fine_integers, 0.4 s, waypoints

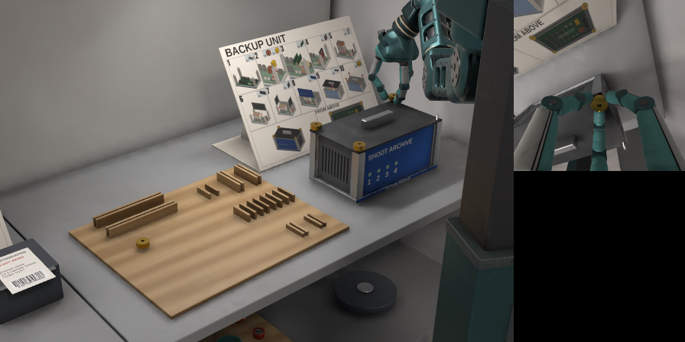R 659 -80 144, 0 -1 -100, -45 -89 1, 24, tips 0 -21 152, 17 10 152, -18 10 152. Base. Camera -926 557 816, 87 -17 -46, -19 -98 -1
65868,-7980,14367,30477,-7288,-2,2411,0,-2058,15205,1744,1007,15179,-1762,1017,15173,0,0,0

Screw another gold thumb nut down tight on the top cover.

65884,-8000,14417,27856,-14492,-3,528,0,-1086,14731,368,205,14444,-365,232,14442,0,-3,-1
